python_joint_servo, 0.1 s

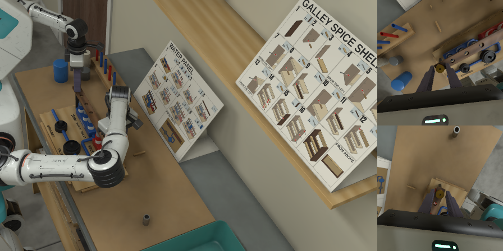R joints 112 39 -102 105 -73 88 -40, 435 -165 157, 0 -1 -100, -97 -23 0, 37. L joints 102 48 -90 108 101 -96 39, 433 210 157, 1 0 -100, -36 -93 0, 37. Torso joints 367. Base. Camera -77 -1211 1452, 44 57 -69, 87 -48 15
right.servo_j([1.953, 0.688, -1.780, 1.836, -1.280, 1.540, -0.694])
right.gripper.move(0.037)
left.servo_j([1.788, 0.842, -1.571, 1.882, 1.755, -1.674, 0.686])
left.gripper.move(0.037)
torso.move(0.367)
base.move(0.000, 0.000, 0.000)

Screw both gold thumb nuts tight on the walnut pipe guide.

right.servo_j([1.917, 0.694, -1.734, 1.838, -1.303, 1.566, -1.130])
left.servo_j([1.805, 0.837, -1.593, 1.871, 1.768, -1.669, 1.124])
